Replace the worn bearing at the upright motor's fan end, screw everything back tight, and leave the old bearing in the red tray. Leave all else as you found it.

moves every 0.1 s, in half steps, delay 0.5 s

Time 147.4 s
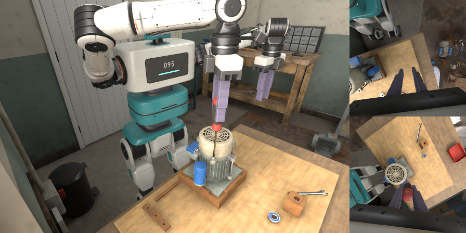C529 R530568374500600500489500401029e455509377 L589585440500600500582500557030e604533512

R498498499500604500500
R497500500500602500500
R499500502500602500500
R498500499500596500500
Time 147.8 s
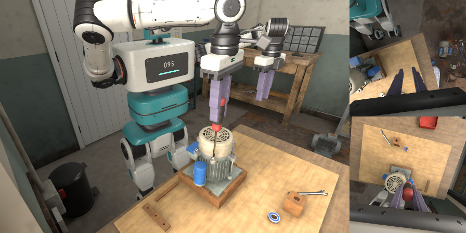C529 R530568373500600500421500438029e455505381 L589585440500600500582500557030e604533512

R500506500500560500500
R499510502
R500508500
R501504498500492500500
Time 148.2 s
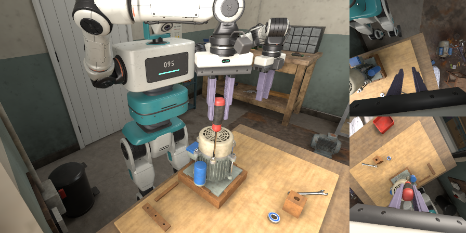C529 R530568373500600500401500513029e455500385 L589585440500600500582500557030e604533512

R501502498500456500500e501506496
R503502500500416500500
R503502500500400500500
R502502501500396500500
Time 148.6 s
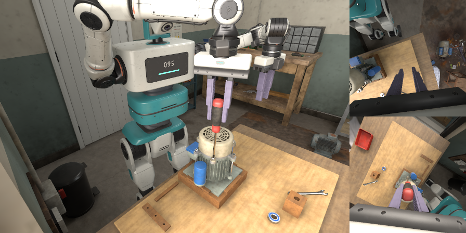C529 R530569373500600500408500539029e455499386 L589585440500600500582500557030e604533512

R500502500501394498500
R500502500501394498500
R500504500501394498500e498518482
R502504501500396500500
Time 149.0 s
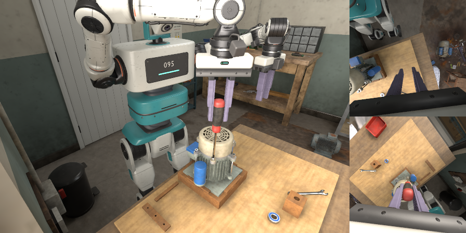C529 R530569373499600500401499488029e456502384 L589585440500600500582500557030e604533512

R502504501500396500500
R500504500500394500500
R500504500503396500500
R500504500503396500500e499518487
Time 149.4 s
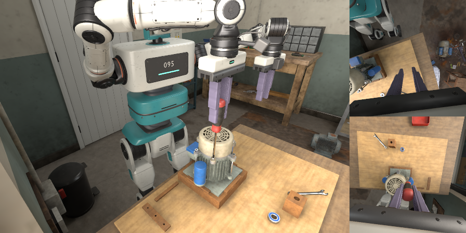C529 R530569373500600500440500420029e455506379 L589585440500600500582500557030e604533512

R500504500500394500500
R499504502500394500500
R500504500500396500500
R498504499500396500500
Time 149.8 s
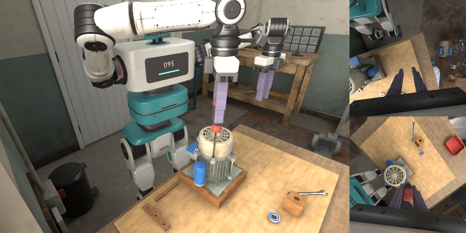C529 R530569374500600500514500401029e456511376 L589585440500600500582500557030e604533512

R498504499502396501500
R498504499502396501500e501516491
R498504499500394500500
R498504499500394500500
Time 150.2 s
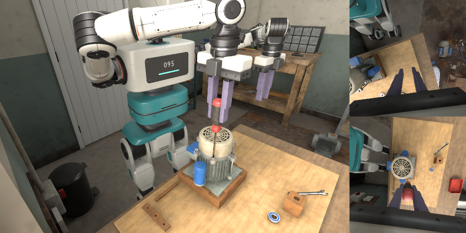C529 R530569374500600499581500441029e456514374 L589585440500600500582500557030e604533512

R498504499500396500500
R500504497500396500500
R500504497500396500500e503512495
R500504497500402500500
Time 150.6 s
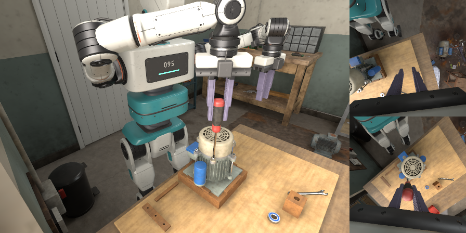C529 R530569374500600500599500516029e456518372 L589585440500600500582500557030e604532512

R500504500500438500500
hold
hold
hold
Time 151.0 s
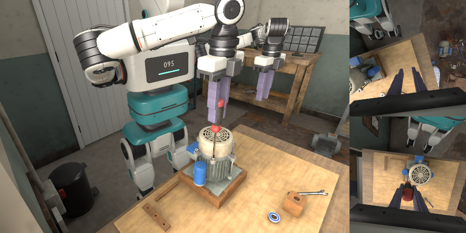C529 R529569374500600500558500581029e457521370 L589585440500600500582500557030e604533512

R501502498
R501500498
R501498498
R502496501
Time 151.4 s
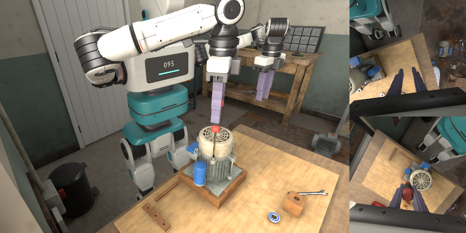C529 R529569374500600500534500594029e457522370 L589585440500600500582500557030e604533512

R502494501
R500490500500504500500
R500472500501524498500
R500452500501550498500e501460520
R500440500500578500500e501442533
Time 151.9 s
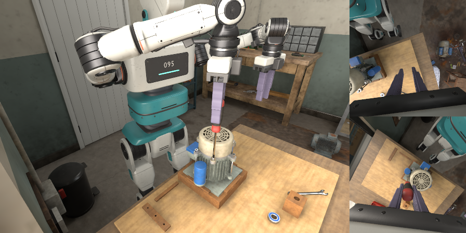C529 R529569374500600500534500594029e457522370 L589585440500600500582500557030e604533512

R498438499499598502500e500440539
R490450486500604500500e494448533
R483464471498606499500e486466520
R474482457500608500500e479482505
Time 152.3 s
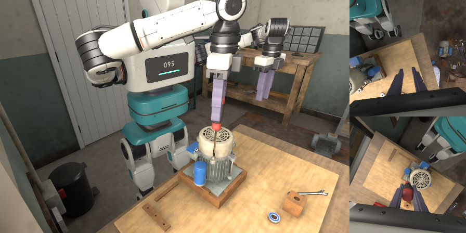C529 R530564374500600501546499589029e458518372 L589585440500600500582500557030e604533512

R468494448500608500500e473490496
R466502444500606500500e473494493
R466506444500606500500e475496494
R468514448500608500500e475498494
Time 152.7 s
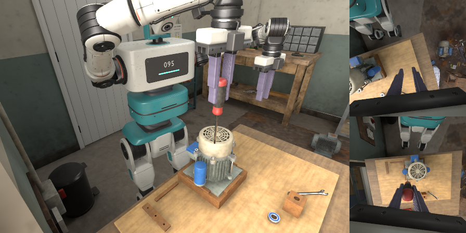C529 R528553372500600500594500534029e456507379 L589585440500600500582500557030e604533512

R470526452500608500500
R471534455497606500500
R471538455499606502500
R472540456500608500500
